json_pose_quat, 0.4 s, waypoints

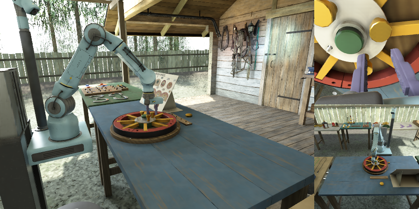R 494 -154 98, 0 0 -100, 96 -26 0, 34. Base. Camera 99 -1087 413, 42 87 -25, 90 -44 -3
{"arm": {"position": [0.494, -0.154, 0.098], "rotation": [0.001, -0.795, -0.607, 0.000], "gripper": 0.034}, "base": [0.000, 0.000, 0.000]}

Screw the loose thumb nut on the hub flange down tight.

{"arm": {"position": [0.503, -0.180, 0.098], "rotation": [0.000, -0.795, -0.607, -0.001]}}
